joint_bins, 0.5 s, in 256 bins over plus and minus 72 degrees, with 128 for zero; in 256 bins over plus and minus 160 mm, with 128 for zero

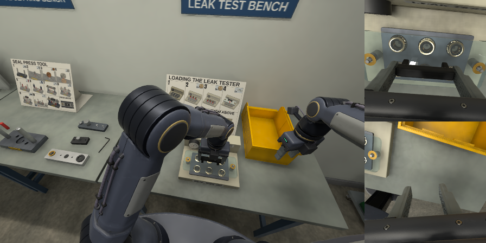R joints 3 8 -3 104 -21 67 -18, 399 -310 208, 0 0 -100, 34 -94 0, 44. L joints -54 49 -22 97 1 49 36, 401 -55 92, 0 0 -100, 0 -100 0, 90. Torso joints 538. Base. Camera 51 12 702, 67 12 -73, 17 -99 0

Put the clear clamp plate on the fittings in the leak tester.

128 128 128 128 128 128 128 103 128 128 128 128 128 128 128 241 128 128 128 128
